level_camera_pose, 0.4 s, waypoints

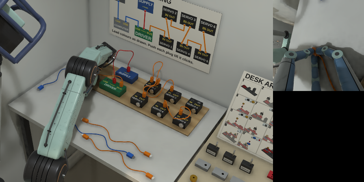R -230 1148 1329, -57 69 -46, 52 73 45, 18, tips 0 -23 145, 13 -7 141, -11 -8 141. Base. Camera 1152, 3 64 77, 100 -5 0
R443787582443569454552573545018t500500500i500500500m500500500 B500500500

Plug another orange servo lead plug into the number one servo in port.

R442786582443569454552573545013t500521491i470498482m530498481
